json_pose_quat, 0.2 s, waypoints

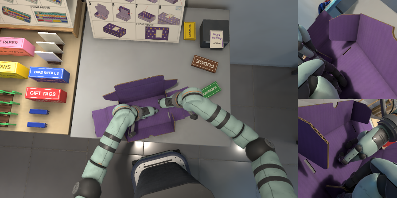R 492 -99 819, 28 -15 -95, 8 99 -13, 0, tips 11 32 104, 17 41 105, 2 43 104. L 460 -6 777, 1 0 -100, -14 99 0, 13, tips 12 -21 88, 15 -56 88, 5 -37 61. Base. Camera 350 17 1745, 18 -4 -98, -24 -97 0
{"right": {"position": [0.492, -0.099, 0.819], "rotation": [0.142, 0.032, 0.987, -0.071], "gripper": 0.000, "thumb": [0.011, 0.032, 0.104], "index": [0.017, 0.041, 0.105], "middle": [0.002, 0.043, 0.104]}, "left": {"position": [0.460, -0.006, 0.777], "rotation": [0.003, -0.070, 0.998, 0.000], "gripper": 0.013, "thumb": [0.012, -0.021, 0.088], "index": [0.015, -0.056, 0.088], "middle": [0.005, -0.037, 0.061]}, "base": [0.000, 0.000, 0.000]}

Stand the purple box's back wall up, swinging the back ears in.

{"right": {"position": [0.489, -0.100, 0.811], "rotation": [0.136, 0.032, 0.988, -0.072], "thumb": [0.017, 0.057, 0.092], "index": [0.016, 0.024, 0.096], "middle": [0.004, 0.035, 0.100]}, "left": {"position": [0.459, -0.006, 0.764], "rotation": [0.001, -0.070, 0.997, 0.005], "gripper": 0.016, "thumb": [0.014, -0.019, 0.091], "index": [0.014, -0.059, 0.091]}, "base": [0.000, 0.000, 0.001]}
